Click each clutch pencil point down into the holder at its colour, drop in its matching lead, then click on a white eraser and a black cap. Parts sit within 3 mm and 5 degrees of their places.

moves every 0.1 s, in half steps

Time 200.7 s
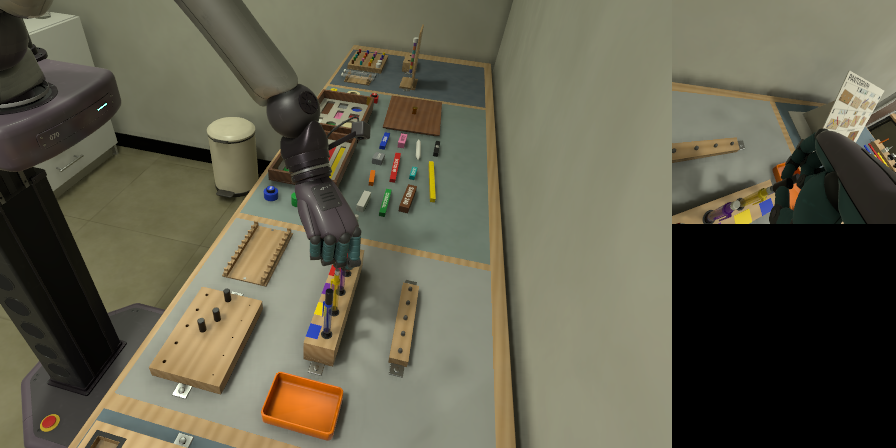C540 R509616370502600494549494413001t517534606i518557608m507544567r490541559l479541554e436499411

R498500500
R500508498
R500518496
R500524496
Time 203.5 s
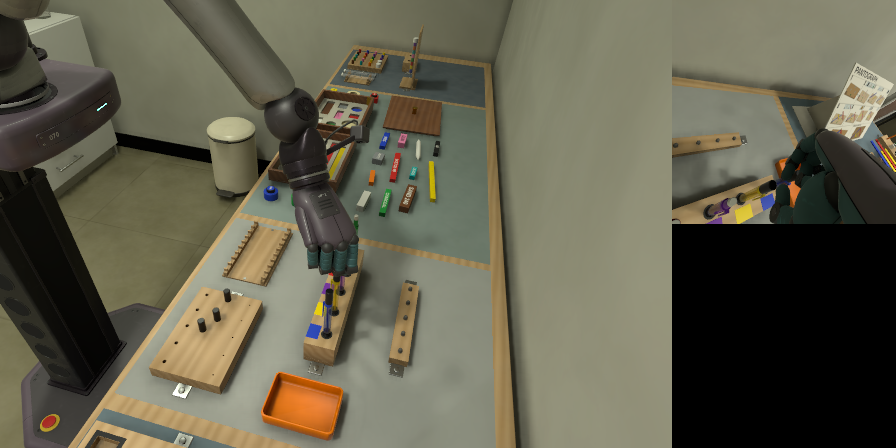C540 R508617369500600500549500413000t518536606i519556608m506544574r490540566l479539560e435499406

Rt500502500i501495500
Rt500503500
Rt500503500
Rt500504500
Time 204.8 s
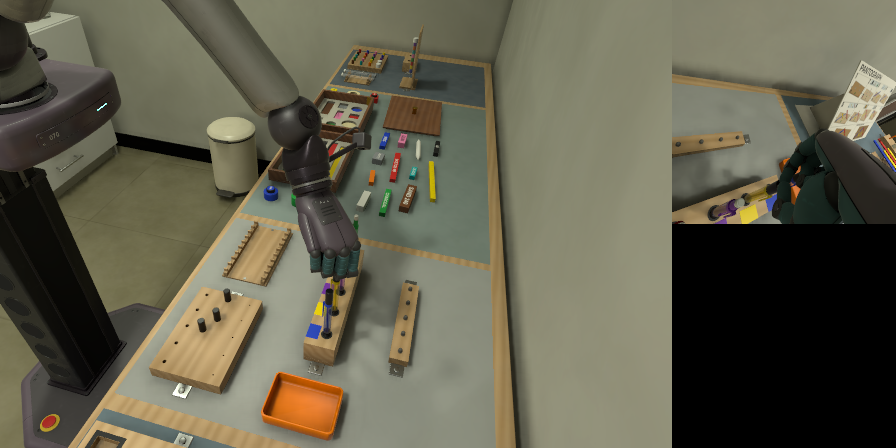C540 R509621369500600500549500413000t517540606i519550607m506544569r490541561l478540555e436502406

R496530502
R496536502t501509496i501493496
R496538502t503515492i503487492m500500499r500501499l501500499
Rt503518490i503484490m500500497r500501497l501501498
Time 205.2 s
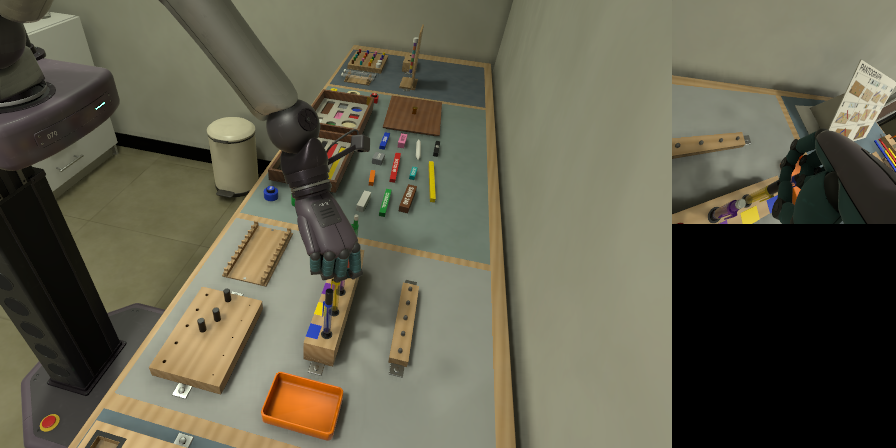C540 R509622369502600499549499413000t517540603i521550605m506544568r490541560l479540555e438503406

hold
Rm500500497r500501497l500501498
Rm500501497l500500498
Rt501501503i499501503m500500509r500498508l500498507
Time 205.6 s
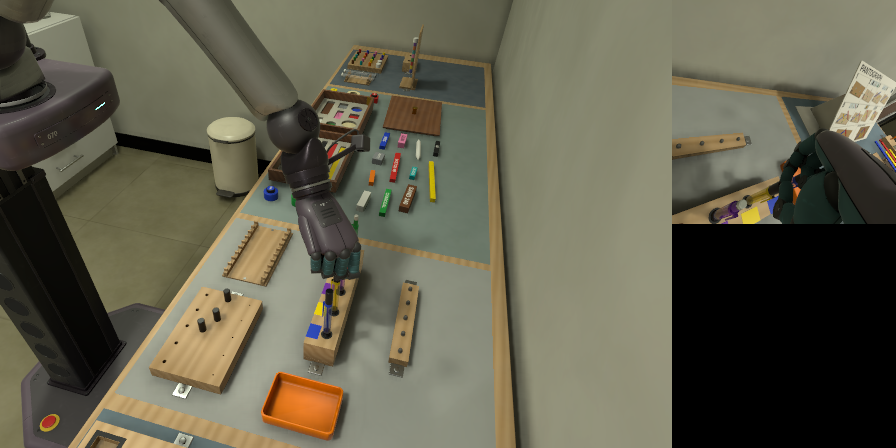C540 R510622369502600499549499413000t517540603i520550605m506544564r490542557l479541552e438503407

R492522501t501489503i498515503l501498507e509510507
R492502501l500499506
R477482506t501488504i498514504
R448466514t500488505i498508502
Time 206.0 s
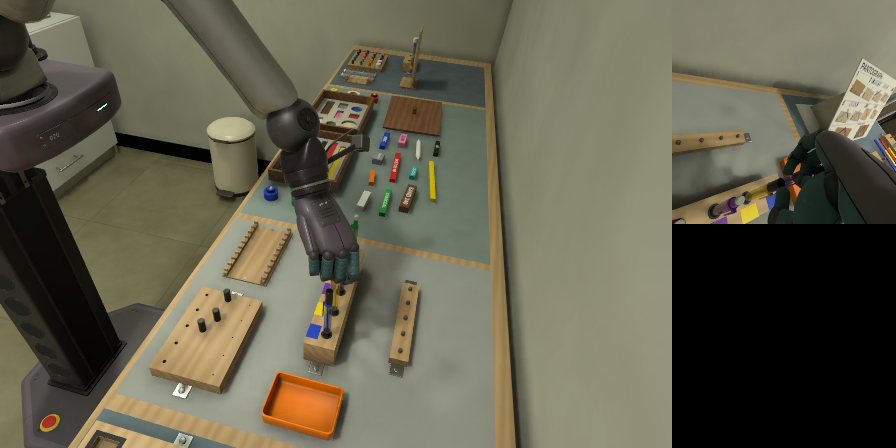C540 R508621369500600500549500413009t518530606i518565608m506544574r490540566l479539560e437502407

R411466518t500493503i499502500
R386480514t500499500
R377504499t500502500i500499500e477462548
R383524483e493484547
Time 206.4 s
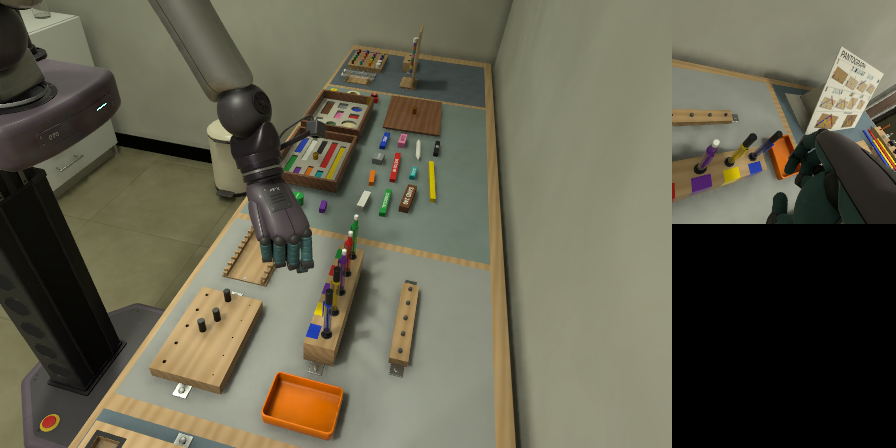C540 R489618371501600500549500413012t517528607i517566608m506544574r490540566l479539560e430492414

R386534473e500496518
R389538470e490498467
R387538467e477496421
R387542467e469502396
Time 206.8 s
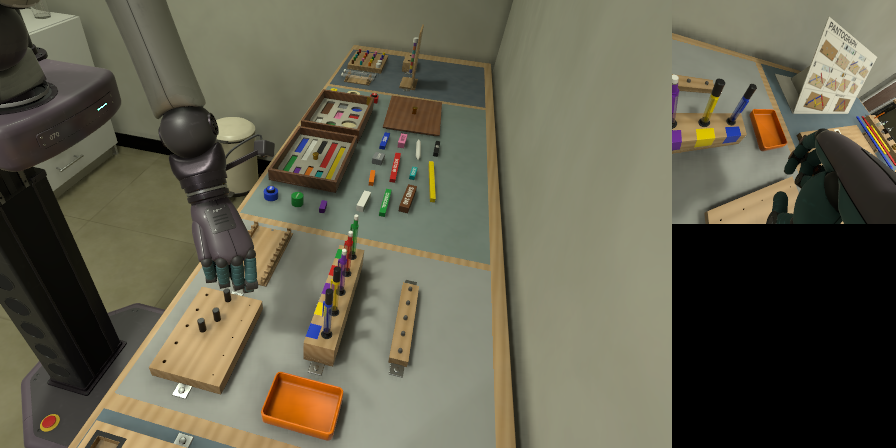C540 R469625366500600500549500413011t517528607i517566608m506544574r490540566l479539560e428491411

R391548470500500500500e472514390
R412566480e490538394
R435578489
R460576498
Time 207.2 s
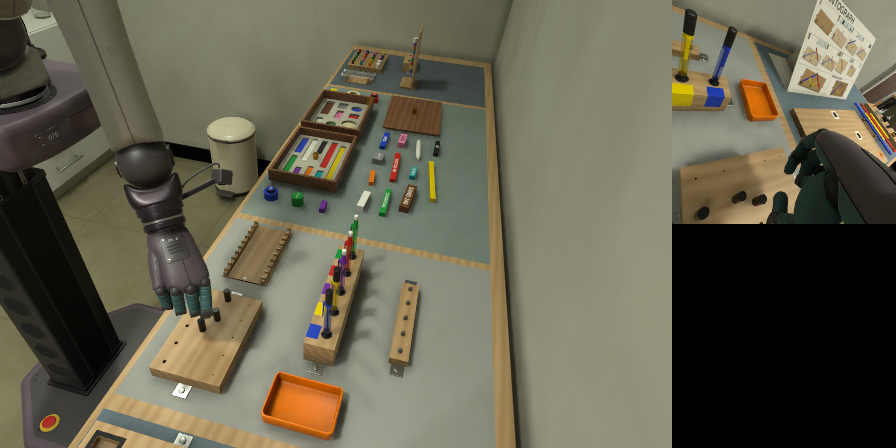C540 R454637362500600500549500413011t517528607i517566608m506544574r490540566l479539560e426497392

R478558502
R490534503
R496514502
hold
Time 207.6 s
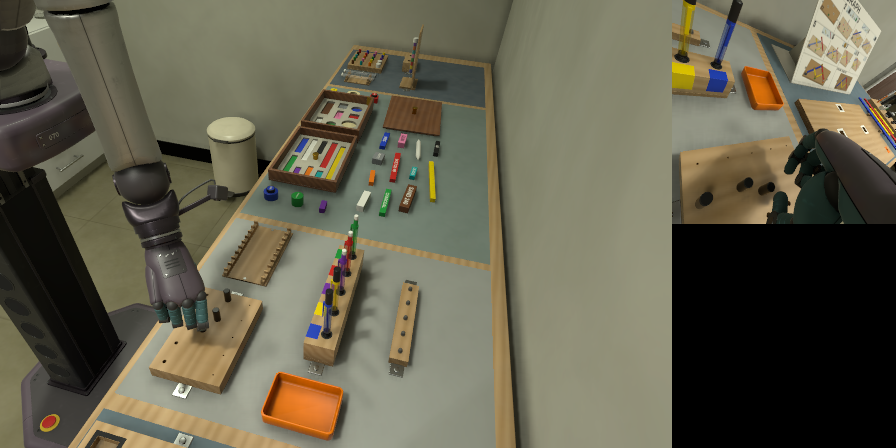C540 R453643363500600500549500413011t517528607i517566608m506544574r490540566l479539560e428504386

hold
R498502500
R502516502
R504532502
R506542505
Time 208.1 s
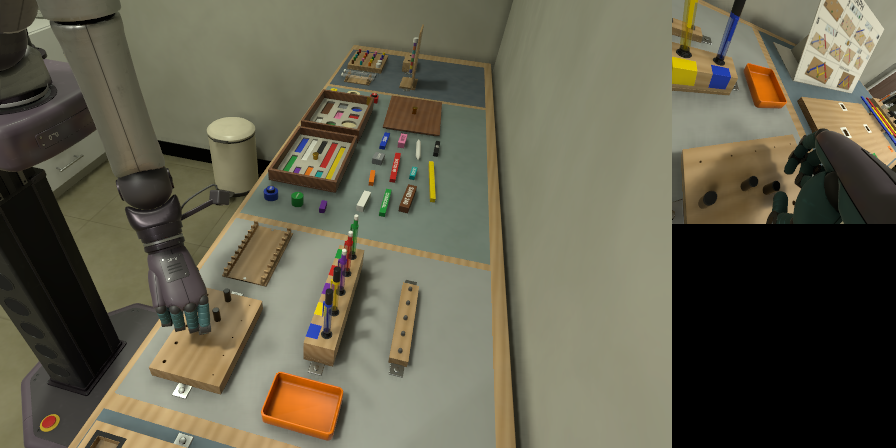C540 R453646363500600500549500413011t517528607i517566608m506544574r490540566l479539560e430506386

R502540502
R500526502
R498512500
hold
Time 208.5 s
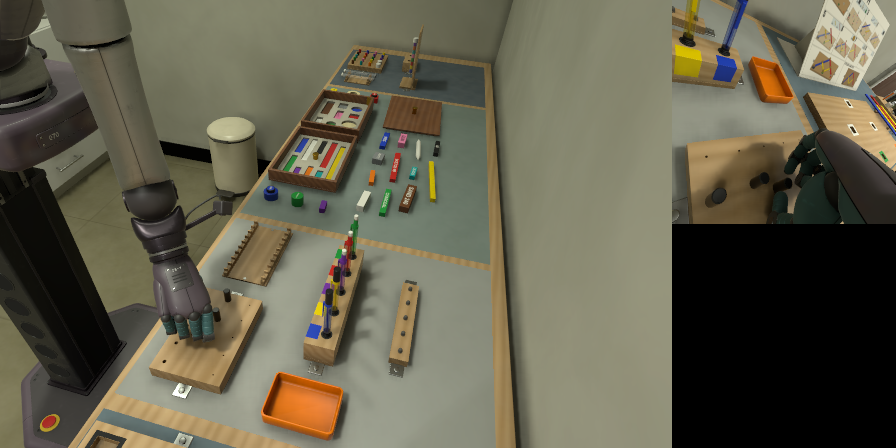C540 R454651363500600500549500413011t517528607i517566608m506544574r490540566l479539560e432511384

Rt500504499i501495500
hold
Ri500495500
Rt500502500i500495500
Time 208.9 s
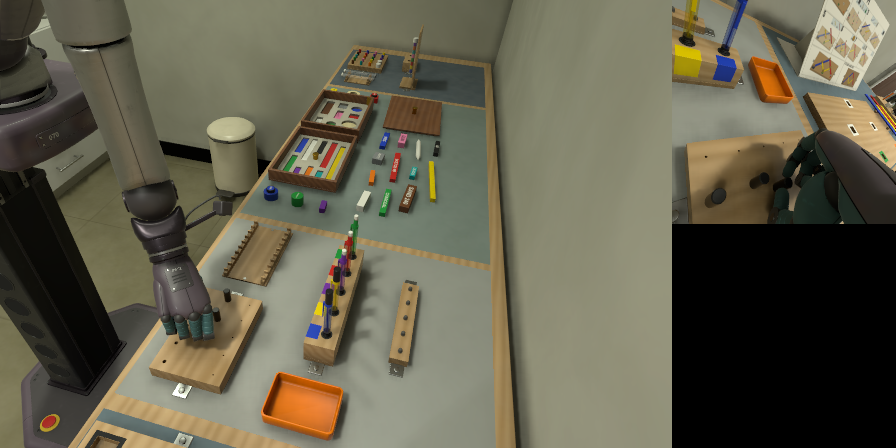C540 R454651363500600500549500413005t517532606i518561608m506544574r490540566l479539560e432511384

Rt500502500i500495500
Rt500502500i501495500
Rt500499500i500499499
Rt500501499i500498498m500500498r500500498l500500499
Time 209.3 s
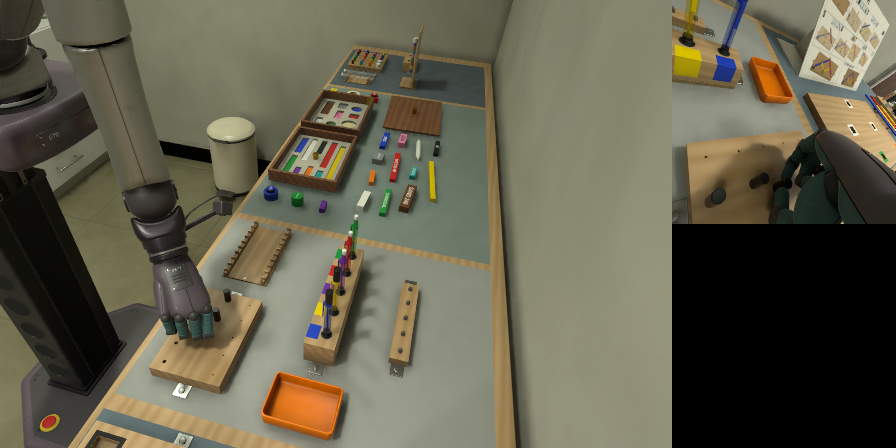C540 R454651363500600500549500413003t517532606i518557608m506544574r490540566l479539560e432511384

Rm500500497r500500497l501500497
Rt501503499i501497499m500500497
Rm500500497r500500497l501500497
Rm500500497r500500497
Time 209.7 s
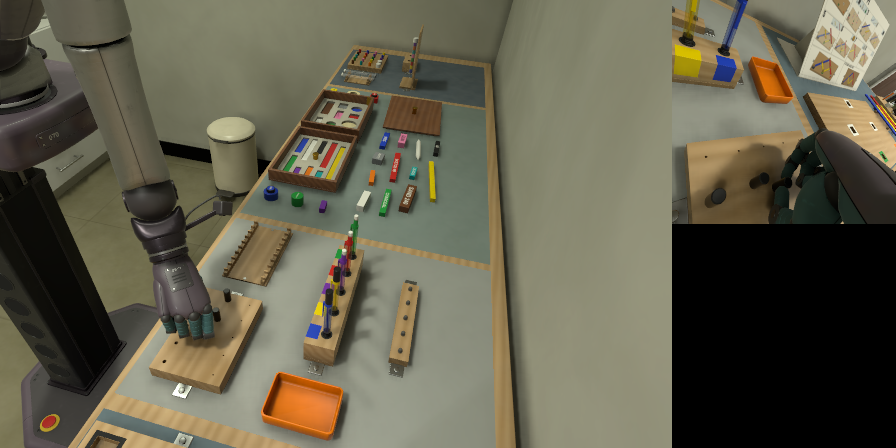C540 R454651363500600500549500413001t518534606i519557608m506544570r490540562l479539556e432511384

Rt500503499i500497499m500500497l500500498
Ri500496499m500500497r500501498l500501498
R498496500
R498480500
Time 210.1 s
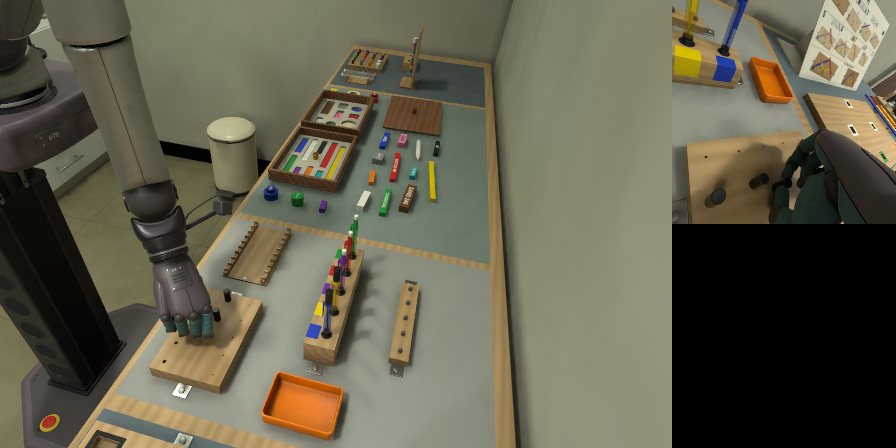C540 R454650363500600500549500413001t518534606i518556609m506544567r491541560l479540554e432511384

R498458500m500500499r499501499
R506430499
R516410498
R536398502
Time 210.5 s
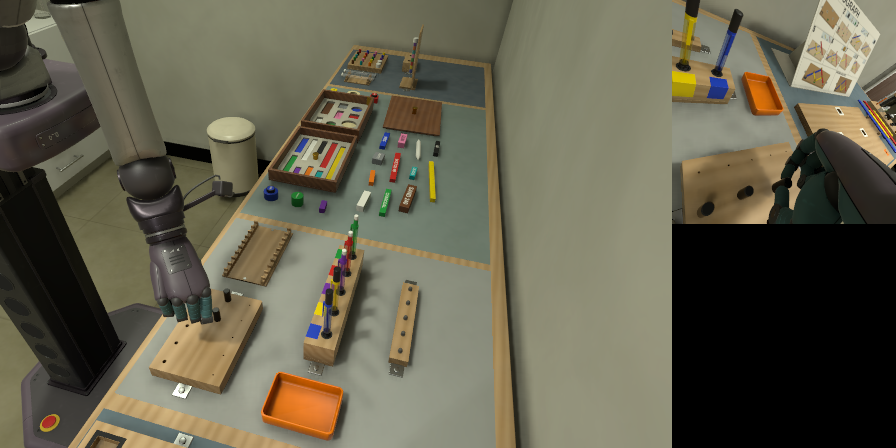C540 R456638363500600500549500413001t518534606i518556609m506544566r490541559l479540554e428502389

R553400510
R575416528498500500500e496446606
R592436542496500498500e514472612
R601450553e524490613
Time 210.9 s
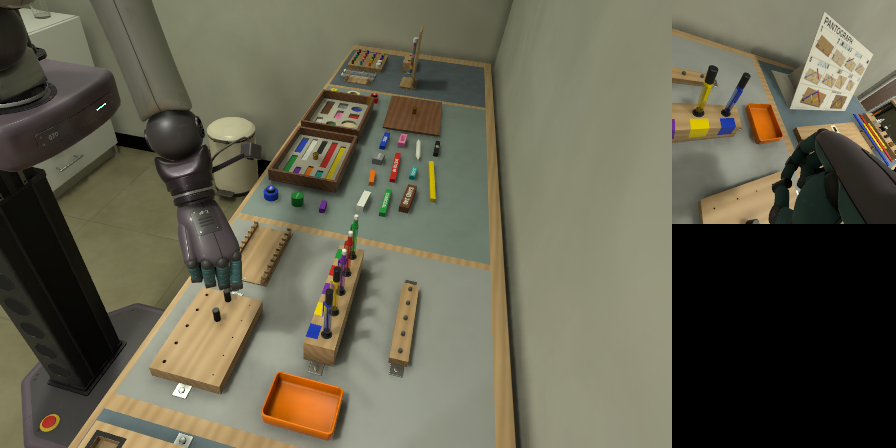C540 R469624367500600498549498413001t518534606i518556609m506544566r490541559l479540554e426491407

R602456558496500498500e521498603
R604454558496500498500e514500574
R602456558496500498500e506500537
R603460556496500500500
